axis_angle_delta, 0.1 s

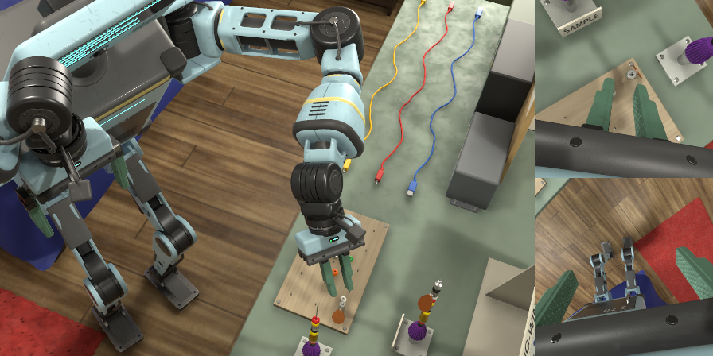R 439 -164 407, 0 0 -100, 0 -100 0, 110. L 661 151 77, 55 -18 -82, -31 -95 0, 22. Base. Camera 982 -297 1142, -45 38 -81, 66 75 -1

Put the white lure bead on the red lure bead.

right position: 0.0 0.0 0.0
left position: 0.4 0.9 -2.4; rotation: -0.24 0.21 -0.95 1.6
base: 0.0 0.0 0.0
